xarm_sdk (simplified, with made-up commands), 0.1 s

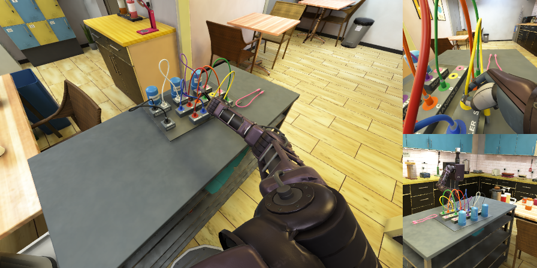R 617 -471 66, 70 3 -71, 4 -100 0, 0, tips 17 35 103, 19 50 106, 5 37 54, -8 35 49, -18 34 44. Base. Head -36 49. Camera 111 -46 583, 54 -38 -75, -58 -81 0
arm.set_servo_cartesian([617.0, -471.3, 65.9, 179.9, -44.7, 2.4])
arm.set_gripper_position(0)
arm.move_thumb(16.5, 35.4, 103.4)
arm.move_index(19.3, 50.3, 106.1)
arm.move_middle(5.2, 37.0, 54.5)
arm.move_ring(-8.0, 34.7, 48.6)
arm.move_little(-17.9, 33.9, 44.2)
base.move(0.0, 0.0, 0.0)
head.move(-35.6, 48.8)

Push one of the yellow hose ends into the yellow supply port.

arm.set_servo_cartesian([616.7, -473.2, 57.5, 180.2, -44.0, 2.2])
arm.move_thumb(15.2, 53.7, 95.0)
arm.move_index(17.1, 27.1, 95.6)
arm.move_middle(5.2, 38.0, 53.6)
arm.move_ring(-9.0, 35.6, 47.7)
arm.move_little(-17.9, 34.8, 43.3)
